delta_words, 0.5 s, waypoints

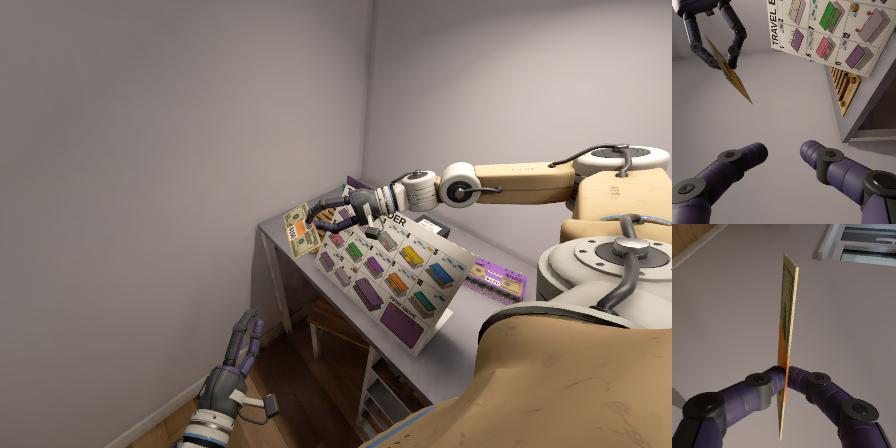R -51 346 434, -95 32 -1, -32 -94 -12, 0, tips 0 -5 144, 0 6 146. L -150 439 252, 15 0 99, 0 100 0, 24, tips 0 20 146, 0 -20 146. Base. Head -40 39. Camera 669, 0 63 78, 100 0 0

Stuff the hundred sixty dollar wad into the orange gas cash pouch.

R right 0 tipaway 0t500528481i500458465 L right 0 tipaway 0 open 1t500500500i500500500 B413526500 E501500
